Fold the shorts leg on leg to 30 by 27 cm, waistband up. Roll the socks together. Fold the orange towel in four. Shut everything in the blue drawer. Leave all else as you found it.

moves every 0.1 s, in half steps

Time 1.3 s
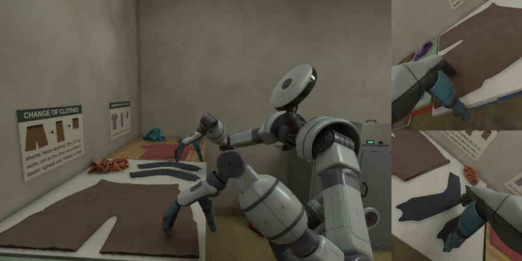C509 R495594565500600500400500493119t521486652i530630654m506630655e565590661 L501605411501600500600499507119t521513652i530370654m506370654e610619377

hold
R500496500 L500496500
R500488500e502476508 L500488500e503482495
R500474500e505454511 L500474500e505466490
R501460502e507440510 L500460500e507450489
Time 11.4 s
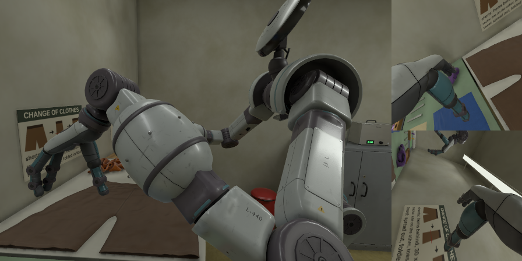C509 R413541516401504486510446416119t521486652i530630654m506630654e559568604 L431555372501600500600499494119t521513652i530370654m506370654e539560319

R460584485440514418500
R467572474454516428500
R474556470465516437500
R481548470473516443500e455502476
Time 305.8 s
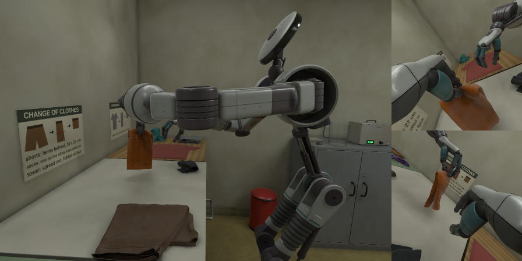C509 R466566579461591484416458466040t522528653i530589654m506589654e594560666 L432545534493591542514542410002t521458654i531436655m506436655e504507399

L548482459
L547484455499504498500
L546488451499504498500
L546490451500504500500
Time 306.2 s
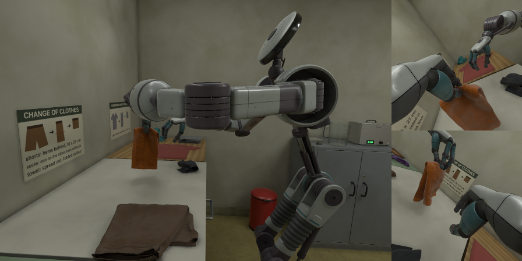C509 R466565579461591484416458466040t522528653i530589654m506589654e594560666 L442542525495591541512542410002t521458654i531436655m506436655e510505388

L542496452502504499500
L537498456
L523500472
hold
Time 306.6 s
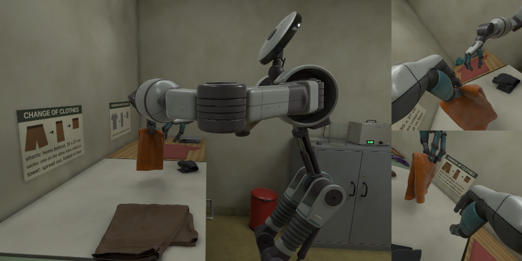C509 R466565579461591484416458466040t522528653i530589654m506589654e594560666 L449541517495590542511543410002t521458654i531436655m506436655e518505380

hold
hold
hold
hold
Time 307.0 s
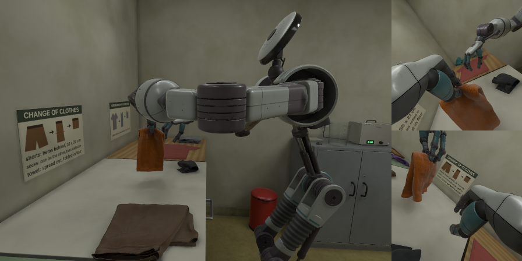C509 R466566579461591484416458466040t522528653i530589654m506589654e594560666 L449541517495591542511542410002t521458654i531436655m506436655e517505380

hold
hold
L500500500
hold
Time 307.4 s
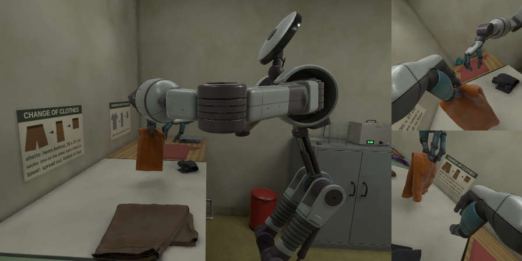C509 R466566579461591484416458466040t522528653i530589654m506589654e594560666 L449541517495591542511542410002t521458654i531436655m506436655e517505380

hold
hold
hold
hold
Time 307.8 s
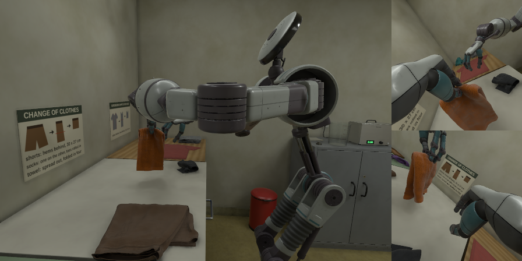C509 R466565579461591484416458466040t522528653i530589654m506589654e594560666 L449541517495591542511542410002t521458654i531436655m506436655e517505380

hold
hold
hold
hold
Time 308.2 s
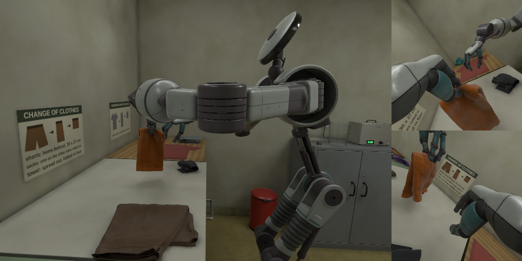C509 R466566579461591484416458466040t522528653i530589654m506589654e594560666 L449541517495591542511542410002t521458654i531436655m506436655e517505380

hold
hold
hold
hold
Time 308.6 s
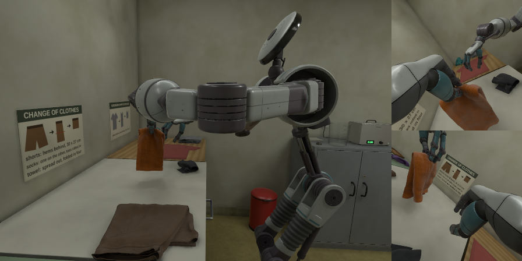C509 R466566579461591484416458466040t522528653i530589654m506589654e594560666 L449541517495591542511542410002t521458654i531436655m506436655e517505380

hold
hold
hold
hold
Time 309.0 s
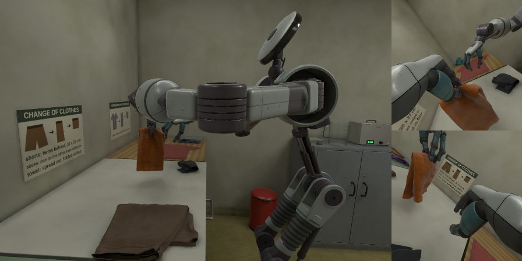C509 R466566579461591484416458466040t522528653i530589654m506589654e594560666 L449541517495591542511542410002t521458654i531436655m506436655e517505380

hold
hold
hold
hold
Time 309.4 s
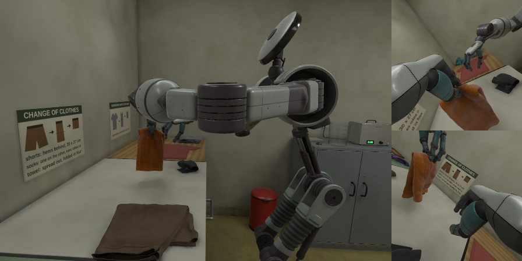C509 R466566579461591484416458466040t522528653i530589654m506589654e594560666 L449541517495591542511542410002t521458654i531436655m506436655e517505380

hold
B495503500
B487507500
B477513499
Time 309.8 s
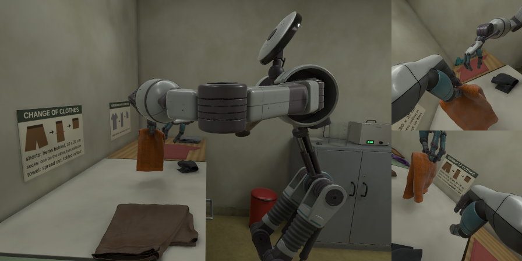C509 R466566579461591484415458467040t522528653i530589654m506589654e596560665 L449542517496591542511542410002t521458654i531436655m506436655e519505379

B468518499
B460523499
B453527500
B447530499
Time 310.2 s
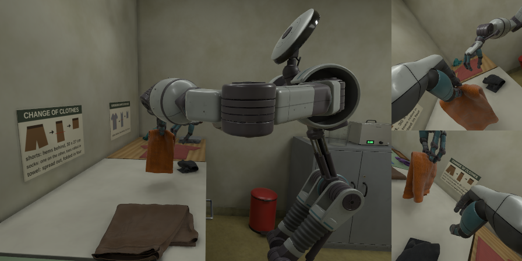C509 R482566569461591484416458467040t522528653i530589654m506589654e611560655 L465541507496591542510542410002t521458654i531436655m506436655e533505370

B442533499
B439535498
B437536499
B436537499
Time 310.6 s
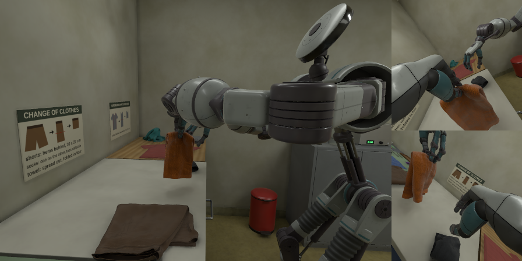C509 R506566554461591485415458467040t522528653i530589654m506589654e635560640 L489541492496591542510542410002t521458654i531436655m506436655e556505355

B436537499
B438536499
B441533499
B446530499
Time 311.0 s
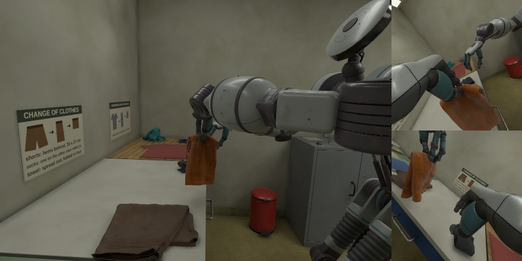C509 R531565538461591485415458467040t522528653i530589654m506589654e659560624 L513541476496590542510543410002t521458654i531436655m506436655e580505339

B452527499
B459524499
B466519499
B475514499
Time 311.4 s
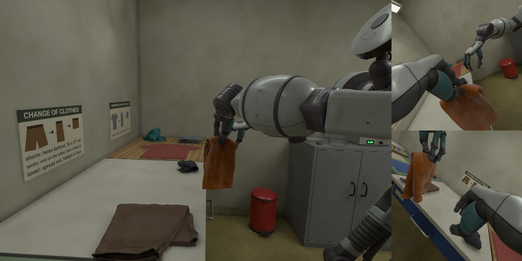C509 R546565529461591485415458467040t522528653i530589654m506589654e676560613 L529541467496590542510543410002t521458654i531436655m506436655e597505328

B484509500
hold
hold
hold
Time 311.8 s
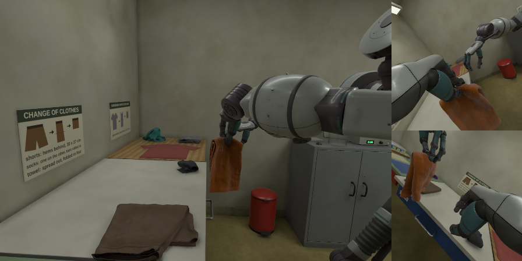C509 R552565525461591485415458467040t522528653i530589654m506589654e680560611 L534541463496590542510543410002t521458654i531436655m506436655e601505326

hold
hold
hold
hold
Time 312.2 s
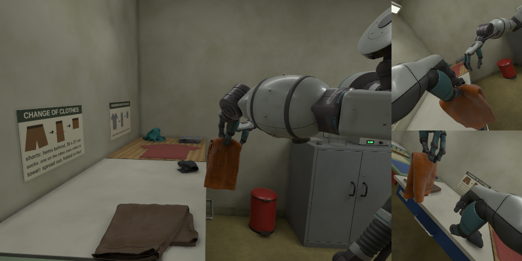C509 R551565526461591485415458467040t522528653i530589654m506589654e680560611 L534541464496591542510542410002t521458654i531436655m506436655e600505326

hold
hold
hold
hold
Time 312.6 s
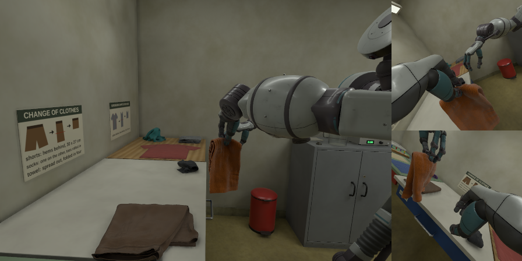C509 R551566526461591485415458467040t522528653i530589654m506589654e680560611 L533541464496591542510542410002t521458654i531436655m506436655e600505326

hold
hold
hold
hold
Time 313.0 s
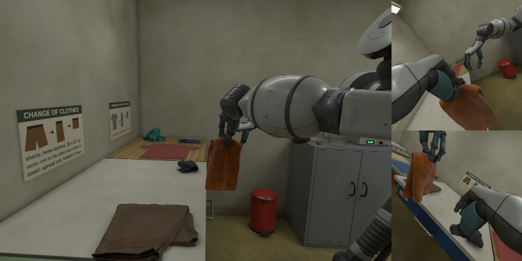C509 R551566526461591485415458467040t522528653i530589654m506589654e680560611 L534541464496591542510542410002t521458654i531436655m506436655e600505326

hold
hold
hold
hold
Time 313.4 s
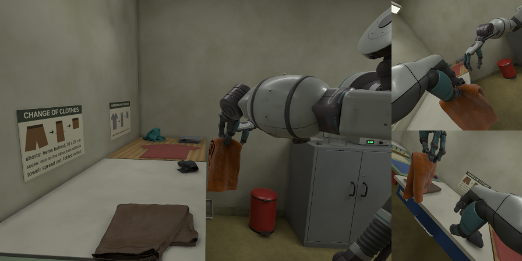C509 R551566526461591485415458467040t522528653i530589654m506589654e680560611 L534541464496591542510542410002t521458654i531436655m506436655e600505326

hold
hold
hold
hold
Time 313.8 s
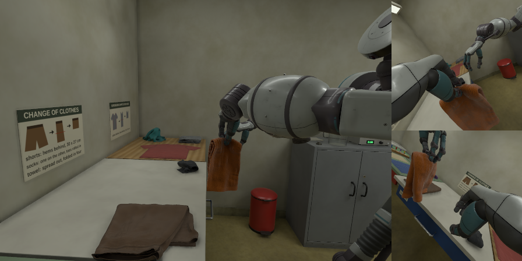C509 R551566526461591485415458467040t522528653i530589654m506589654e680560611 L534541464496591542510542410002t521458654i531436655m506436655e600505326

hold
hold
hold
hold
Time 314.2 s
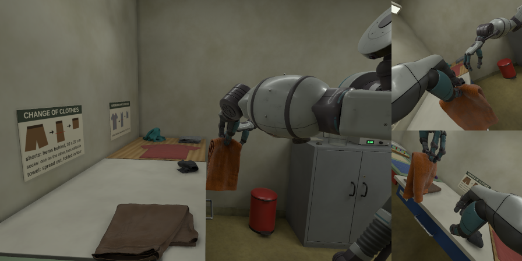C509 R551566526461591485415458467040t522528653i530589654m506589654e680560611 L534541464496591542510542410002t521458654i531436655m506436655e600505326

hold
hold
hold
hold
